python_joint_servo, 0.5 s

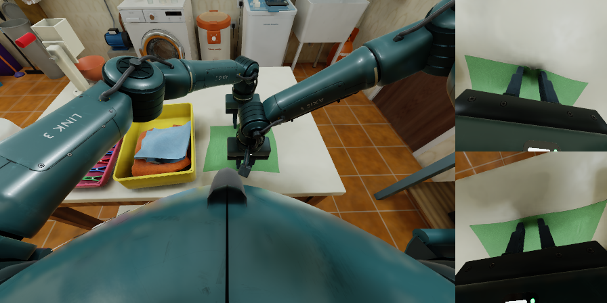R joints 103 17 -126 112 -95 55 -88, 375 -53 894, 7 2 -100, -2 100 2, 26. L joints 85 -11 -112 38 -74 75 49, 549 -50 894, -4 0 -100, 2 -100 0, 30. Torso joints 441. Base. Head 0 55. Camera 100 0 1358, 57 0 -82, 0 -100 0
right.servo_j([1.792, 0.298, -2.204, 1.954, -1.653, 0.954, -1.530])
right.gripper.move(0.026)
left.servo_j([1.485, -0.191, -1.958, 0.666, -1.297, 1.301, 0.851])
left.gripper.move(0.030)
torso.move(0.441)
base.move(0.000, 0.000, 0.000)
head.move(-0.002, 0.960)

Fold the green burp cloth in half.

right.servo_j([1.788, 0.301, -2.207, 1.957, -1.666, 0.945, -1.525])
right.gripper.move(0.000)
left.servo_j([1.479, -0.192, -1.960, 0.661, -1.298, 1.299, 0.848])
left.gripper.move(0.009)
head.move(-0.003, 0.959)
